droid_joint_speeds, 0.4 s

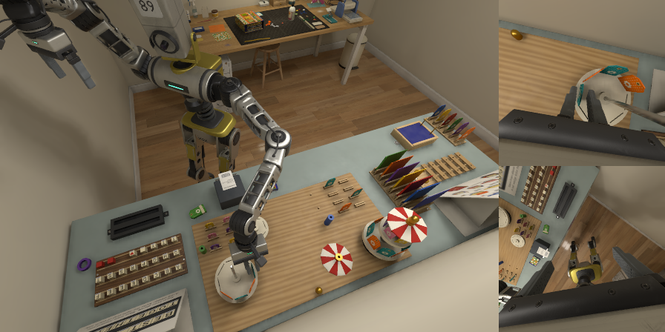R joints 154 1 -130 46 -23 115 -143, 398 -67 565, 0 0 -100, 0 -100 0, 110. L joints 81 63 -88 65 -111 66 51, 551 550 123, 31 29 -91, 69 -72 0, 20. Torso joints 468. Base. Camera 682 620 921, -51 -27 -82, -44 90 -2

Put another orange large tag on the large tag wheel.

[0.01, 0.01, 0.00, 0.02, 0.00, -0.01, 0.01, 0.00, 0.23, 0.15, -0.05, 0.18, -0.01, 0.25, 0.16, 0.82, 0.002, 0.000, 0.000, 0.000]
